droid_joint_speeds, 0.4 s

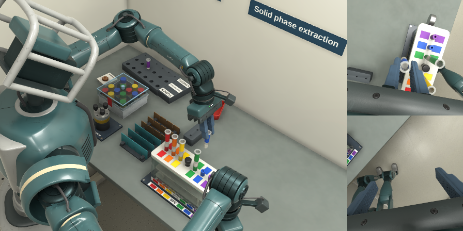R joints 101 77 -80 110 -81 108 -145, 381 -380 276, 0 0 -100, 0 -100 0, 110. L joints 109 16 -101 84 -73 72 9, 505 -17 249, 14 -22 -97, -85 -53 0, 18. Torso joints 443. Base. Camera 59 -855 1188, 27 68 -68, 95 -32 6

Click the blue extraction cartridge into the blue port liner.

[0.00, 0.00, 0.00, 0.00, 0.00, 0.00, 0.00, 0.00, -0.01, -0.37, 0.04, -0.06, -0.03, -0.05, 0.26, 1.00, 0.000, 0.000, 0.000, 0.000]
